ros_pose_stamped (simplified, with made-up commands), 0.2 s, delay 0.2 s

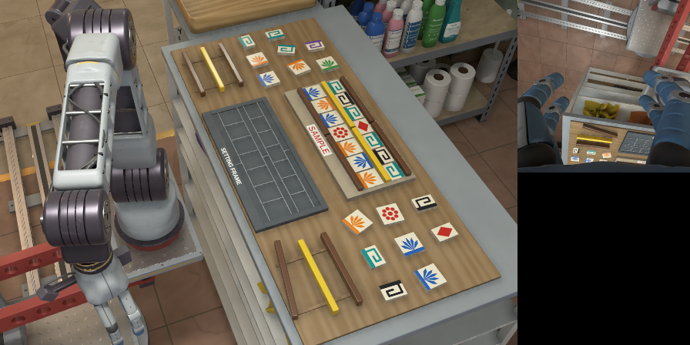R 194 -406 237, -1 0 -100, -23 97 0, 102, tips 18 -59 147, 18 59 147, -18 59 147, -18 -59 147. Base. Camera 245 -946 1165, 23 60 -77, 93 -36 0
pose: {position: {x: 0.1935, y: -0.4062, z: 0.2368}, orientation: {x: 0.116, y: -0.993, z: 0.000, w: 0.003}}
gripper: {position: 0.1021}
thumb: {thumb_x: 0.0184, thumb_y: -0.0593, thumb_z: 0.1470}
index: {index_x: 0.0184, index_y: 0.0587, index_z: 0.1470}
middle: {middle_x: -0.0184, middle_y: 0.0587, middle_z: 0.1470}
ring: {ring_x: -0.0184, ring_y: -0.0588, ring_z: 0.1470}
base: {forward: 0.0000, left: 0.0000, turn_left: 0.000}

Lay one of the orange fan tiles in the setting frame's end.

pose: {position: {x: 0.3117, y: -0.3784, z: 0.2375}, orientation: {x: 0.287, y: -0.958, z: -0.001, w: -0.002}}
gripper: {position: 0.0776}
thumb: {thumb_x: 0.0184, thumb_y: -0.0490, thumb_z: 0.1470}
index: {index_x: 0.0184, index_y: 0.0413, index_z: 0.1470}
middle: {middle_x: -0.0184, middle_y: 0.0413, middle_z: 0.1470}
ring: {ring_x: -0.0184, ring_y: -0.0413, ring_z: 0.1470}
base: {forward: 0.0000, left: 0.0001, turn_left: 0.000}
